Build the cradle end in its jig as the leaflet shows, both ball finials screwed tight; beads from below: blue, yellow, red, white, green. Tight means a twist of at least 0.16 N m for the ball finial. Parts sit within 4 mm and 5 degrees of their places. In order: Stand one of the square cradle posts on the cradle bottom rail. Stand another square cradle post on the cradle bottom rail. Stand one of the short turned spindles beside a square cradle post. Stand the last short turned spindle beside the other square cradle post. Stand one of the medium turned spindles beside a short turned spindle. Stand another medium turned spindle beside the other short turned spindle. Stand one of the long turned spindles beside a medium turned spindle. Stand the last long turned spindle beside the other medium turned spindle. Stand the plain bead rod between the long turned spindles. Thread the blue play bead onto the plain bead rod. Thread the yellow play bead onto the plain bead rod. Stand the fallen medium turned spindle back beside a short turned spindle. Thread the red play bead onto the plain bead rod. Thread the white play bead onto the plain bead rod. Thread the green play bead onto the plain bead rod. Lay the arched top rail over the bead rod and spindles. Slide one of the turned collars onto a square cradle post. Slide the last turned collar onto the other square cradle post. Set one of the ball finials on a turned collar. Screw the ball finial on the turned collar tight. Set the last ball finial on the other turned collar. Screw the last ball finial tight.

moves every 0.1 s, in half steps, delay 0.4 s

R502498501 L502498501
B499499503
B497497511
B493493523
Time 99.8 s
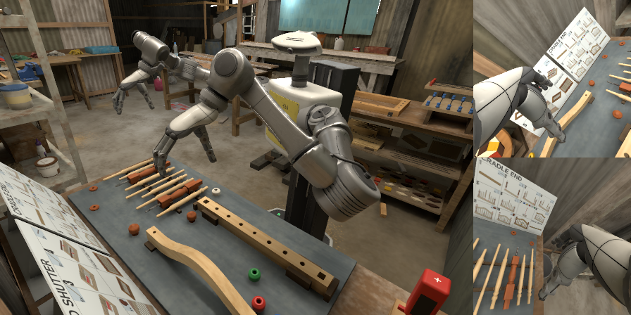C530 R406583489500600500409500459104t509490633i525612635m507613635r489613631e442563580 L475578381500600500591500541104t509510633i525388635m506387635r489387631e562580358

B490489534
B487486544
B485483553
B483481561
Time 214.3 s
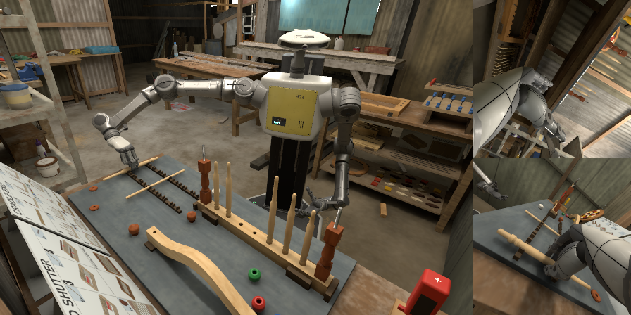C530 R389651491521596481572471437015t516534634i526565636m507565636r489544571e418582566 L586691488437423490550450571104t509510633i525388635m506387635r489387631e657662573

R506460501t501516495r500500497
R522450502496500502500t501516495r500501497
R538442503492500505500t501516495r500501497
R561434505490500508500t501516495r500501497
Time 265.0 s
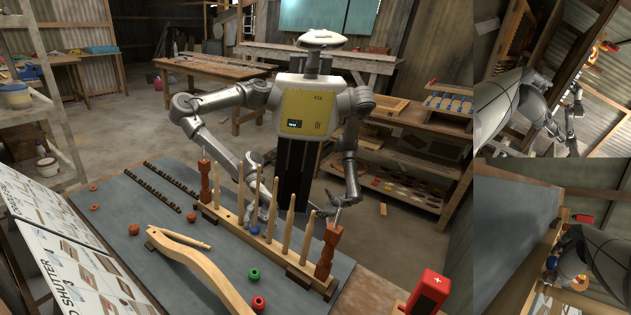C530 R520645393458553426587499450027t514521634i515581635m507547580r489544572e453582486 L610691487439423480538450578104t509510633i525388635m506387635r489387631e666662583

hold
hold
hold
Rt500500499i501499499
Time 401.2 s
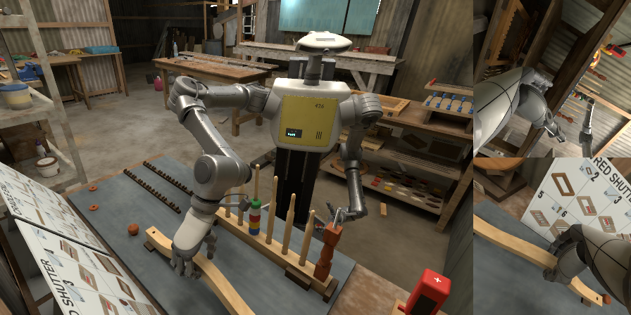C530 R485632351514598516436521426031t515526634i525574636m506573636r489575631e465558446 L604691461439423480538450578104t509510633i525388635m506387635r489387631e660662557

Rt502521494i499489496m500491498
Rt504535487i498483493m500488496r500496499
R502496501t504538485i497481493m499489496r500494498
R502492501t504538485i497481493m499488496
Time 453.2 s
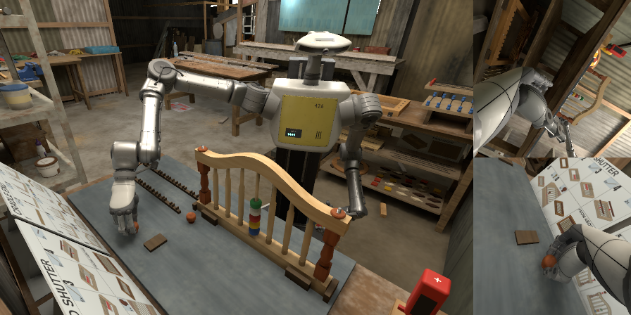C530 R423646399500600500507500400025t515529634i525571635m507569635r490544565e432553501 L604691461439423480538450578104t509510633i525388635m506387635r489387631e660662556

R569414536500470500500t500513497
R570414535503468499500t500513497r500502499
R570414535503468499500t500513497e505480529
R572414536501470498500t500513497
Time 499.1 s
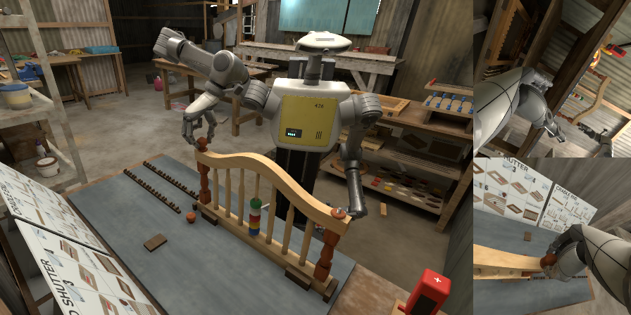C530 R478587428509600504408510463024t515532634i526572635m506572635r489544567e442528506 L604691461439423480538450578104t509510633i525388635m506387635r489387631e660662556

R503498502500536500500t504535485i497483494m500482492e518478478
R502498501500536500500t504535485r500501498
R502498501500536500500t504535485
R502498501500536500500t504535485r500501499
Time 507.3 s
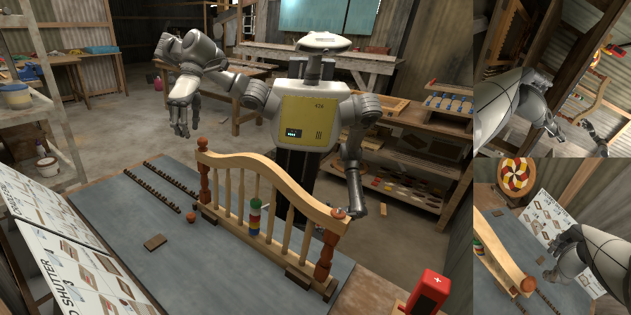C530 R470573419504600501466503406040t514523634i525579635m507579635r489543571e437534522 L604691461439423480538450578104t509510633i525388635m506387635r489387631e660662556

R498494496499464502500e501498503
R498494496499462502500
R499494494499462502500
R499496494499464502500
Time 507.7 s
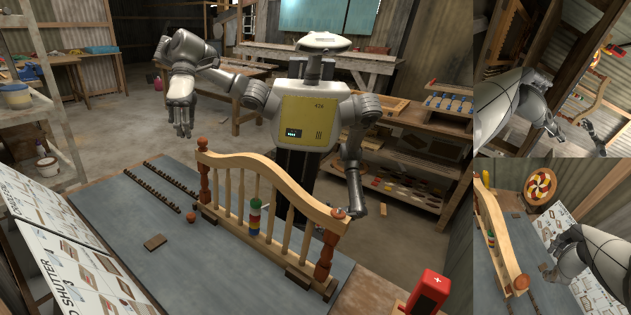C530 R469573417503600501493501400040t514523634i525579635m507579635r489543571e436536523 L604691461439423480538450578104t509510633i525388635m506387635r489387631e660662556

R499496494499464502500
R498494496499464502500
R498494496497466501500
R498496496497468501500
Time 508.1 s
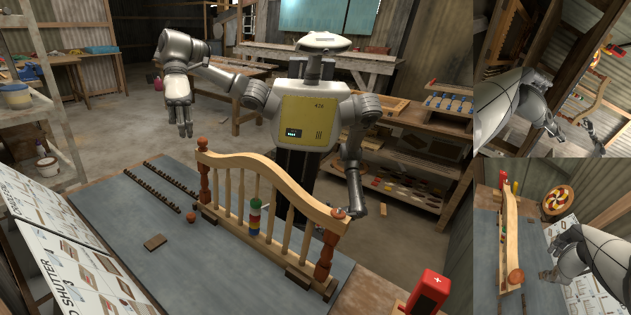C530 R468572416501600501522501402040t514523634i525579635m507579635r489543571e436535522 L604691461439423480538450578104t509510633i525388635m506387635r489387631e660662556

R499494497499476502500
R500496500500484500500
hold
hold
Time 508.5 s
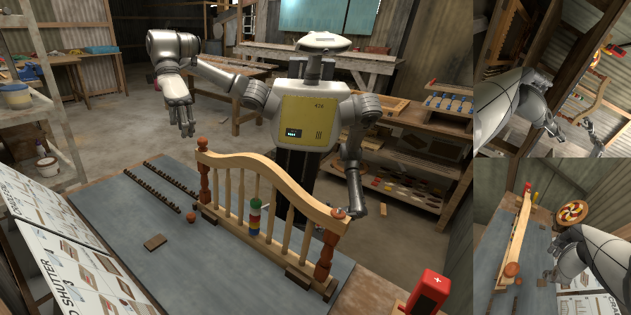C530 R467572414500600500547500412040t514523634i525579635m507579635r489543571e437535519 L604691461439423480538450578104t509510633i525388635m506387635r489387631e660662556

hold
R503496502e503490502 L502496501
R503488502e504482500 L502490501e500490500
R503476502e501476498 L502478501e500480500
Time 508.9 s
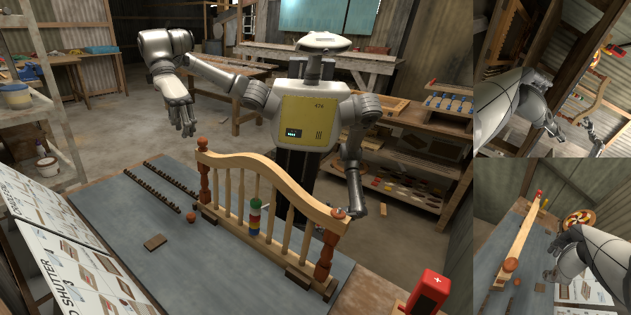C530 R467571414500600500556499417040t514523634i525579635m507579635r489543571e437535518 L604691461439423480538450578104t509510633i525388635m506387635r489387631e660662556

R502466501e499468497 L502468501e500468500
R502458501e499460497 L502458501e500460500
R503450502e501456498 L502450501e501456503
R503446502e501456498 L502450501e502456504
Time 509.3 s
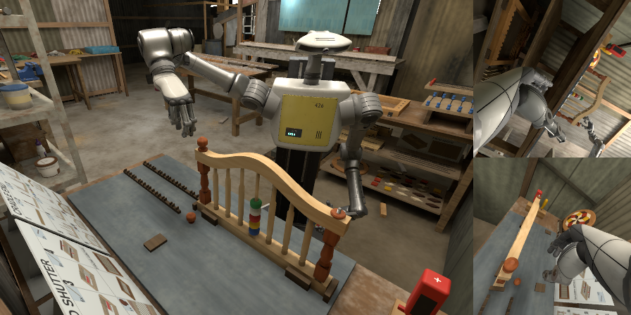C530 R467570414500600500556499417040t514523634i525579635m507579635r489543571e437531518 L604689461439423480538450578104t509510633i525388635m506387635r489387631e660660557

R503452502e501458498 L502456501e502460501
R503458502e501460498 L502460501e500460500
R503458502e499460497 L502458501e500460500
R502460501e498460499 L502460501e498460499
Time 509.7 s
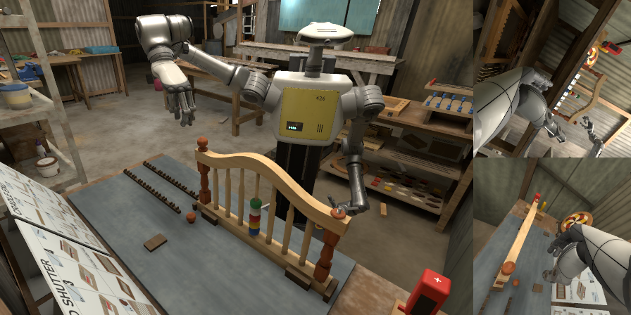C530 R467560414500600500555499417040t514523634i525579635m507579635r489543571e437522518 L604679461439423480538450578104t509510633i525388635m506387635r489387631e661651557

R503458502e500460500 L502460501e499460497
R503456502e500458500 L500458500e500460500
R503458502e500460500 L502460501e500462500
R503458502e501460498 L502460501e500462500
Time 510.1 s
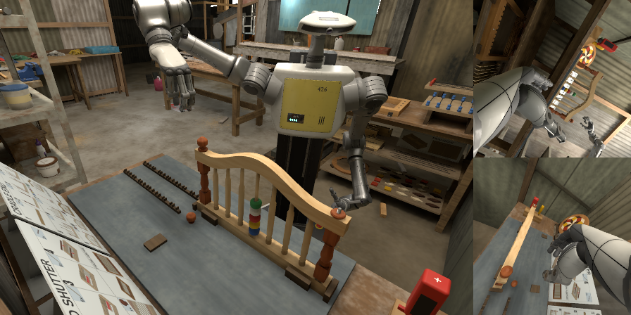C530 R467551414500600500555500417040t514523634i525579635m507579635r489543571e437513518 L604670461439423480538450578104t509510633i525388635m506387635r489387631e661642557

R503462502e500462500 L502462501e498462499
R502460501e498462499 L502462501e498460499
R502456501e499458497 L502458501e501458498
R503456502e500456500 L502458501e501458498
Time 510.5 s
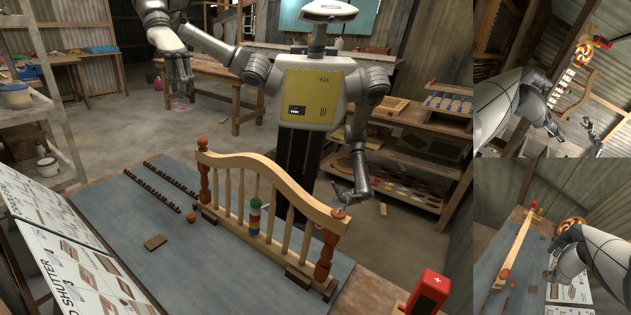C530 R467542414500600500555499417040t514523634i525579635m507579635r489543571e438504518 L604662461439423480538450578104t509510633i525388635m506387635r489387631e661633557

R503456502e500456500 L502458501e500458500
R503454502e500458500 L502456501e500458500
R503456502e500458500 L502458501e500458500
R503462502e500460500 L502464501e498460496
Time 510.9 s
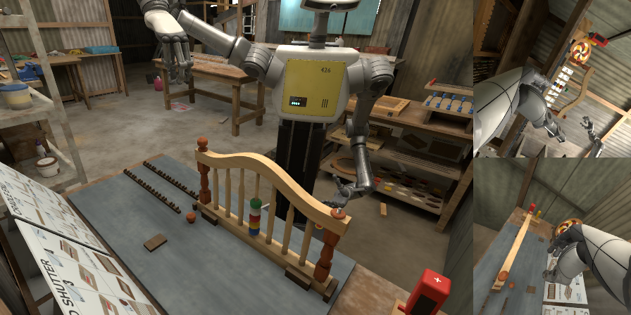C530 R466533414501600500555499417040t514523634i525579635m507579635r489543571e437495518 L604653461439423480538450578104t509510633i525388635m506387635r489387631e661624557

R503472502e499466502 L502474501e496468495
R503484502e500480500 L502486501e498482496
hold
hold
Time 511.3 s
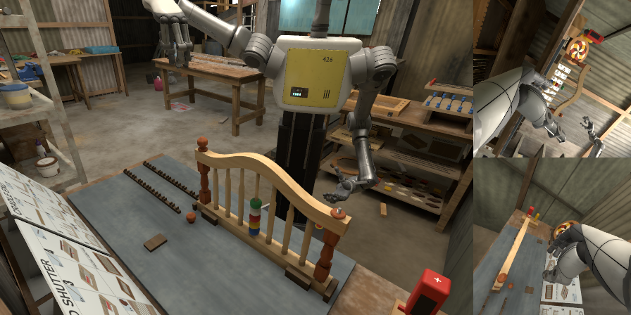C530 R467524414500600500555499417040t514523634i525579635m507579635r489543571e437486518 L604644461439423480538450578104t509510633i525388635m506387635r489387631e661615557

hold
R502496504
hold
R503504502
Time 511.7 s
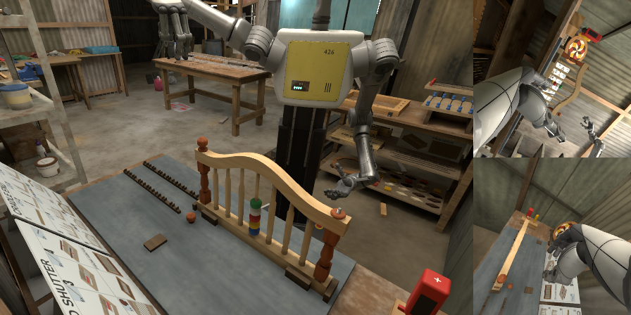C530 R467521414500600500555500417040t514523634i525579635m507579635r489543571e437484518 L604641460439423480538450578104t509510633i525388635m506387635r489387631e660612556

R503516502
R502538501
R502566501
R502586501
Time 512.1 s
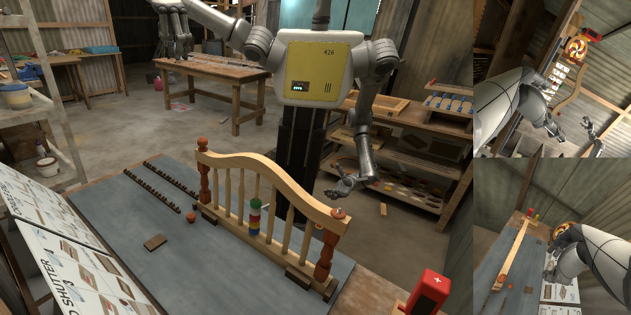C530 R467522414500600500555499417040t514523634i525579635m507579635r489543571e437484519 L604641461439423480538450578104t509510633i525388635m506387635r489387631e660612556

R502596504499500502500
R502600504e494514499
R502602504
R503600502
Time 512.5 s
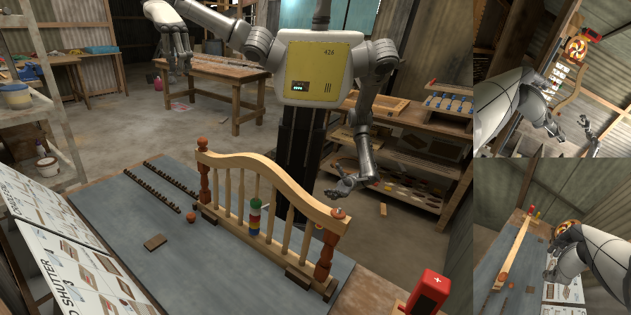C530 R466536414500600500555500417040t514523634i525579635m507579635r489543571e435488519 L604641461439423480538450578104t509510633i525388635m506387635r489387631e660612556

R502602501500500500500
R502600501
R501600503
R502600504
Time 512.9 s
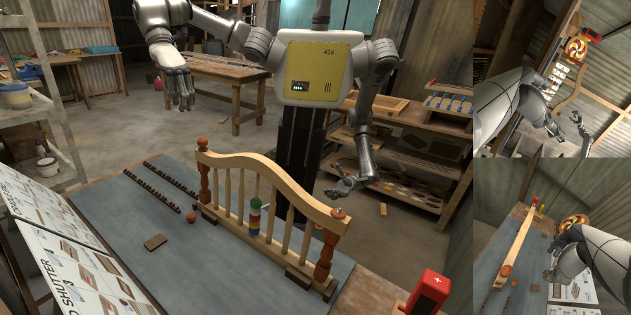C530 R466559414500600500555500417040t514523634i525579635m507579635r489543571e434491517 L604641461439423480538450578104t509510633i525388635m506387635r489387631e660612556

R503600502
R502600501e492536464
R500602500e489548465
R499602502e490552468
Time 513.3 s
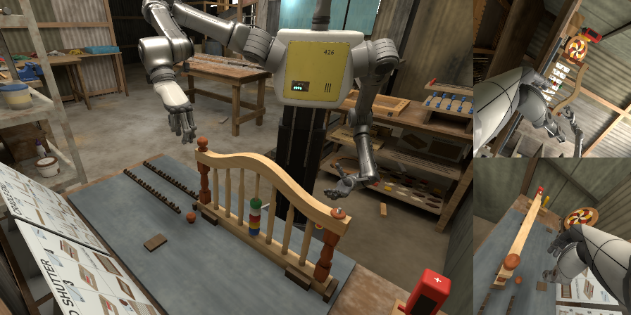C530 R466582414500600501556500417040t514523634i525579635m507579635r489543571e433495511 L604641461439423480538450578104t509510633i525388635m506387635r489387631e660612556

R499602502
R500602500
R502600501
R502596501
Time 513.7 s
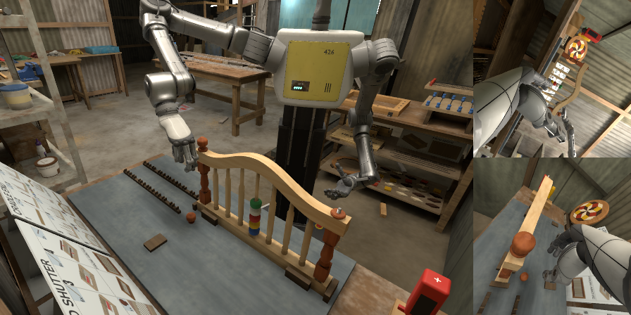C530 R466605414500600501556501417040t514523634i525579635m507579635r489543571e431504503 L604641461439423480538450578104t509510633i525388635m506387635r489387631e660612556

R499590502
R497572501
R498548499
R500526500
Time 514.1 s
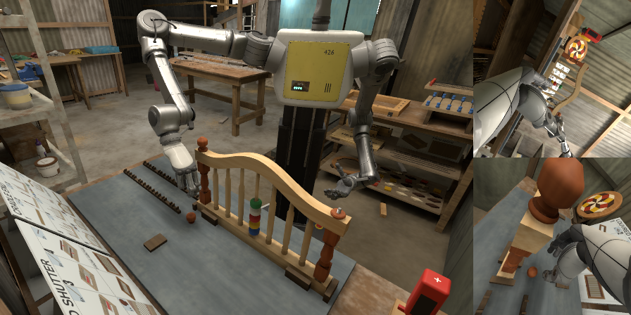C530 R466627414500600501556501417040t514523634i525579635m507579635r489543571e429520497 L604641461439423480538450578104t509510633i525388635m506387635r489387631e660612556

hold
hold
hold
hold
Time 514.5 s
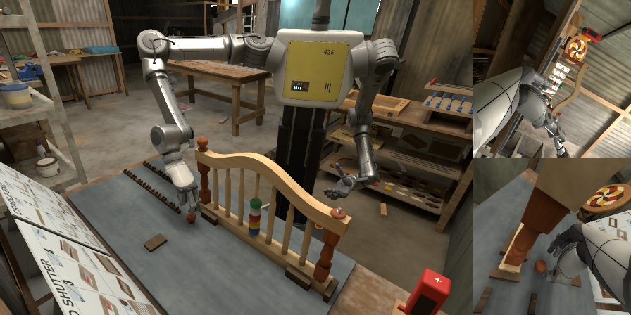C530 R466639414500600500556500417040t514523634i525579635m507579635r489543571e429531496 L604641461439423480538450578104t509510633i525388635m506387635r489387631e660612556

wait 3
R503496499
hold
hold
R502498501
hold
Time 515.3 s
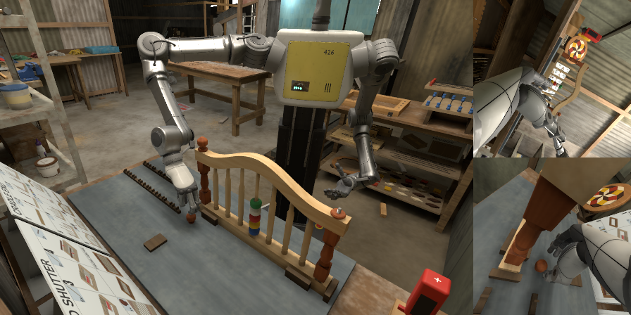C530 R466639414500600500555500417040t514523634i525579635m507579635r489543571e429531496 L604641461439423480538450578104t509510633i525388635m506387635r489387631e660612556

hold
R502504501
R504512500
R504522500
R504530500
R504534500
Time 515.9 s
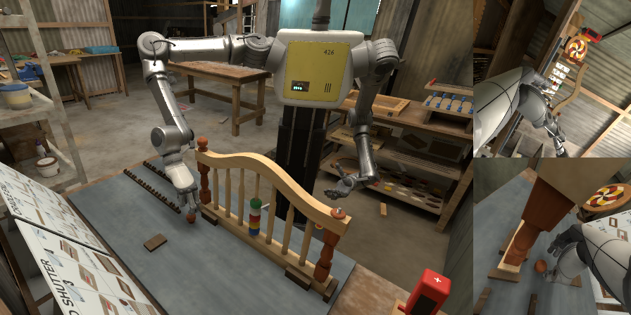C530 R466639414500600500556500417040t514523634i525579635m507579635r489543571e429532496 L604641461439423480538450578104t509510633i525388635m506387635r489387631e660612556

R503532499
R502526501
R503516502
R503508502
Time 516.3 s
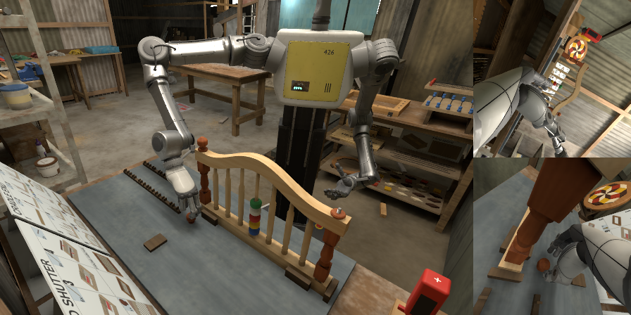C530 R466645414500600500556500417040t514523634i525579635m507579635r489543571e429538495 L604641461439423480538450578104t509510633i525388635m506387635r489387631e660612556

R502500501
hold
Rt500501500i500499500
Rt501505500i500496500m500496500
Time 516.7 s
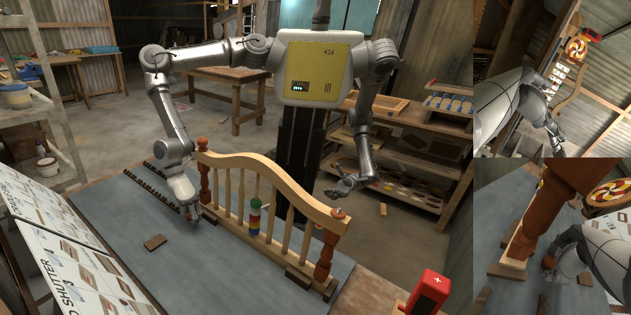C530 R466651414500600500556500417040t514523634i525579635m507579635r489543571e429542495 L604641461439423480538450578104t509510633i525388635m506387635r489387631e660612556

hold
Rt501504500i500496500m500496500
Rt501504500i500496500m500496500
Ri500496500m500496500
Rt501504500i500496500m500496500
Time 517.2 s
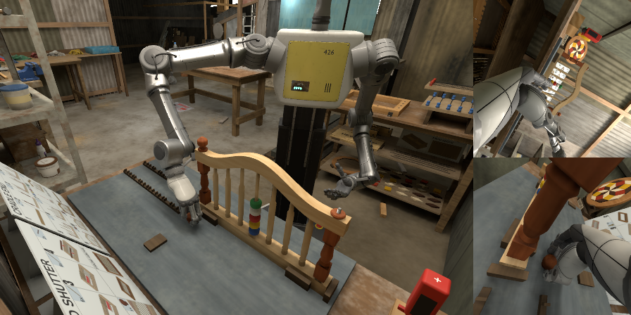C530 R466651413500600500556500417035t514526634i525577635m507576635r489543571e429542495 L604641461439423480538450578104t509510633i525388635m506387635r489387631e660612556

Rt500501500i500499500m499500500
Rt500506498i500498499m500499499r500500499
Rt501511498i499496499m500497499r500500497
Rt501513496i499494498m500495498
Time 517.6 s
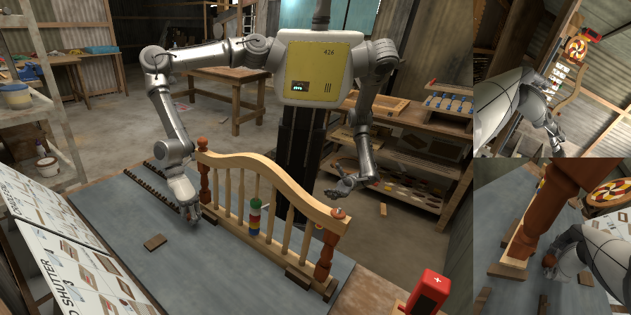C530 R466651413500600500556500417027t515529634i526572635m507572635r489543571e429542495 L604641461439423480538450578104t509510633i525388635m506387635r489387631e660612556

R502492501t501511497m500494498r500500497
R502484501t501511497i499492498m500493498r500500497
R502470501500502500500t500511497r500500497
R503456502t500512497r500500497
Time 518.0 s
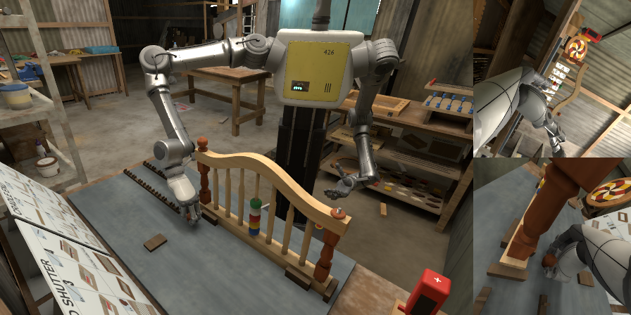C530 R466651413500600500556500417025t515531634i526573635m507572635r489543569e429542495 L604641461439423480538450578104t509510633i525388635m506387635r489387631e660612556

R504438500500504500500t501512497i499494499r500501497
R503420499502508501500t501512497m499495498r500501497
R504404498502510501500t500512497
R506392499500512500500t500512497r500501498
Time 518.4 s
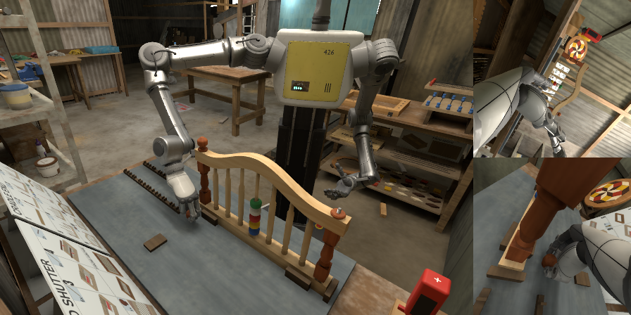C530 R466645413500600500555500416025t515531634i526572635m507571635r489543565e429538496 L604641461439423480538450578104t509510633i525388635m506387635r489387631e660612556

R506388499500514500500t500512497i499493498
R506388499500514500500t500512497r500501499e503434525
R505390496500514500500t500512497r500502499
R506392494500514500500t500512497
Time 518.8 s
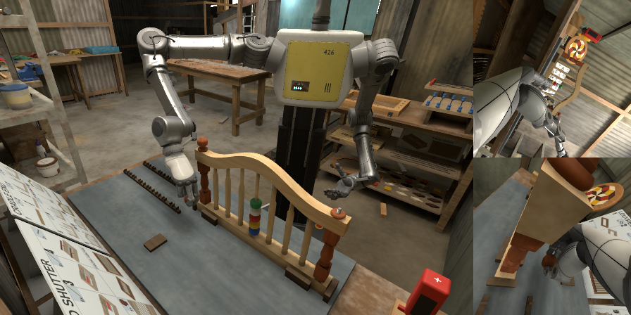C530 R466625413500600500548500412025t515531634i526572635m506571635r489545562e428525502 L604641461439423480538450578104t509510633i525388635m506387635r489387631e660612556

R513400491500512500500t500512497
R524412484502512501500t500512497
R541430472502512501500t500512497
R556448460500512500500t500512497
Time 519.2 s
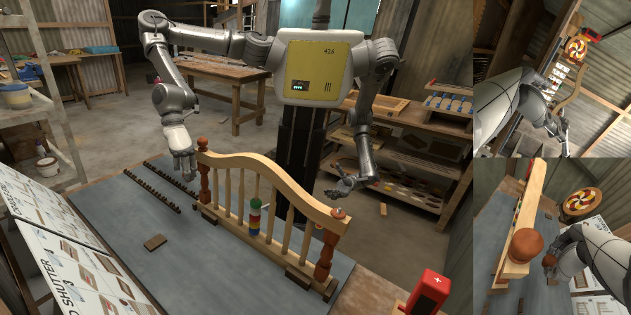C530 R467601412500600500538500408025t515531634i526572635m506571635r489547560e428512509 L604641461439423480538450578104t509510633i525388635m506387635r489387631e660612556

R571466447500512500500t500512497
R582480440500512500500t500512497e519508413
R589486438500512500500t500512497e526506405
R590486436498512499500t500512497e532510404
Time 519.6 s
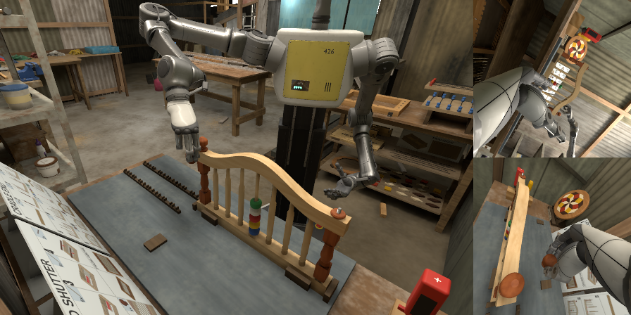C530 R475585406499600500529500404025t515531634i526572635m506571635r489547560e429508505 L604641461439423480538450578104t509510633i525388635m506387635r489387631e660612556

R590488436497512501500t499512497e540510402
R589488438499512502500t499512497
R590488436499510502500t499512497
R590488436498510499500t499512497
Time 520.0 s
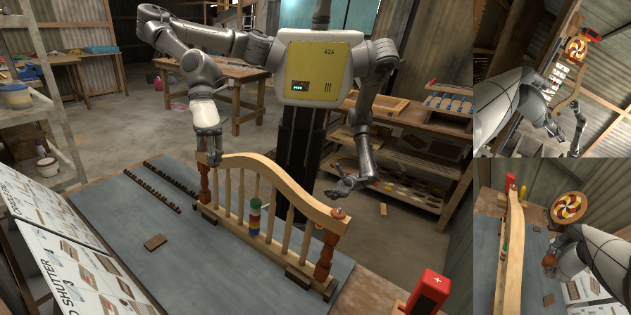C530 R493582392500600501520501402025t515531634i526572635m506571635r489547560e435510485 L604641460439423480538450578104t509510633i525388635m506387635r489387631e660612556

R589488438498512499500t499512497
R588488439497512501500t499512497e574502416
R589492445497514501500t499512497e580500421
R591496449497516501500t499512497m501495499
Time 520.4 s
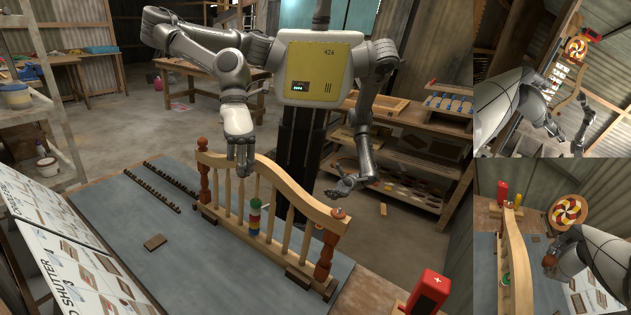C530 R512580377500600501512501401025t515530634i526572635m506571635r489547560e447512463 L604641461439423480538450578104t509510633i525388635m506387635r489387631e660612557

R590502457499518502500t499512497
R591508465500522500500t499512497
R586510471498524499500t499512497e588512446
R579512479497522501500t499512497e585512454
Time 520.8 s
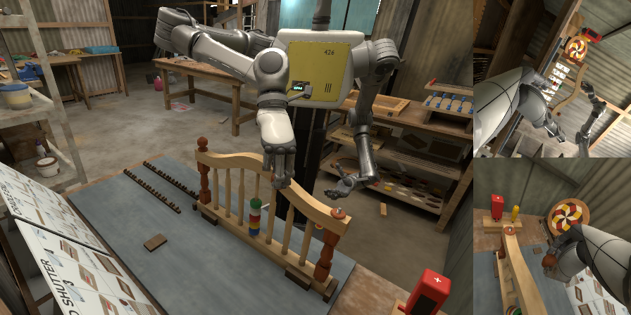C530 R532579364500600501501501400025t515530634i526572635m506571635r489547560e464513446 L604641461439423480538450578104t509510633i525388635m506387635r489387631e660612557

R563512483497516501500t499512497e567510469
R546508484497508501500t499512497e552510478
R525504487t499512497
R511502493t499512497
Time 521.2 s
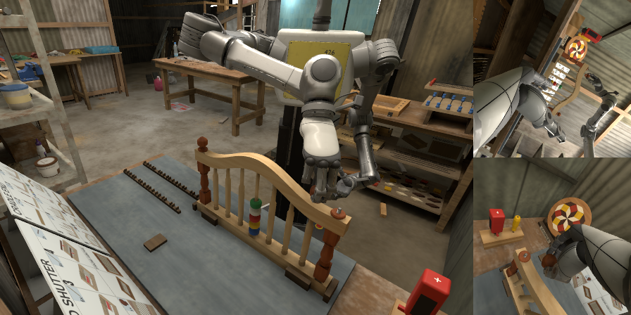C530 R551581357500600501484501401025t515530634i526572635m507571635r489547560e483515434 L604641460439423480538450578104t509510633i525388635m506387635r489387631e660612557

R504500500t499512497
Rt499512497
Rt499512497
R499498502t499512497
